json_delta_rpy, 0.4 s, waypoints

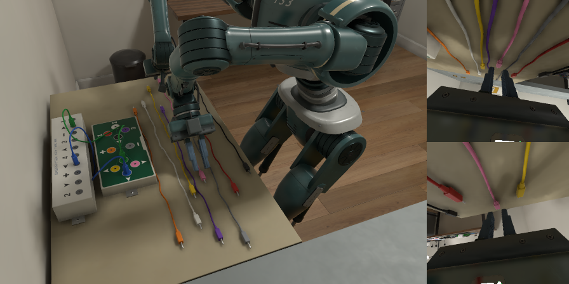R 334 -358 36, -3 -70 -71, 100 -3 -1, 18. L 349 130 34, 0 71 -70, -100 1 1, 18. Base. Camera 540 736 634, -27 -72 -64, -94 35 -1

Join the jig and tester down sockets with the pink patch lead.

{"right": {"position": {"x": 0.2, "y": 0.2, "z": -19.8}}, "left": {"position": {"x": 0.1, "y": 0.1, "z": -20.0}, "rotation": {"roll": -0.1, "pitch": -0.1, "yaw": 0.0}}, "base": {"forward": -0.1, "left": 0.0, "turn_left": 0.0}}
